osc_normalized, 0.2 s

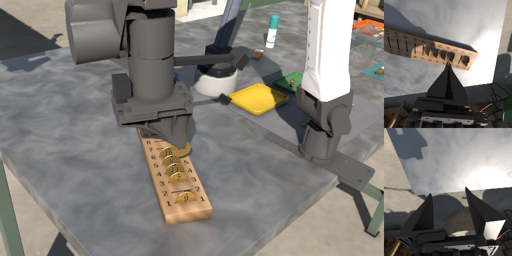R 399 -295 979, -7 1 -100, -3 100 1, 75. L 317 187 946, -4 0 -100, 48 88 -2, 0. Camera 666 494 1264, -65 -54 -53, -67 73 8

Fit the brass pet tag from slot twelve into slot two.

[0.000, 0.000, 0.000, 0.000, 0.000, 0.000, -1.00, 0.075, 0.156, -0.016, -0.007, 0.000, -0.019, 1.00]
